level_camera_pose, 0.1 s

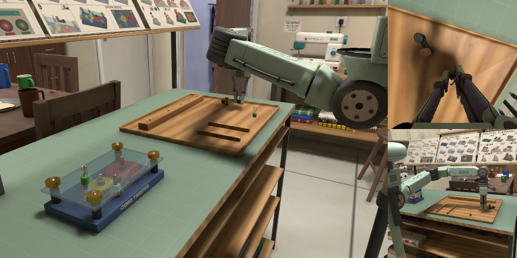R 187 333 1209, 0 100 1, 98 1 -20, 13. Base. Camera 384, 0 36 93, 100 0 0
R547583552500600501598501480013 B500500500

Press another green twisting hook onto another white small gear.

R539582541500600500597500474007
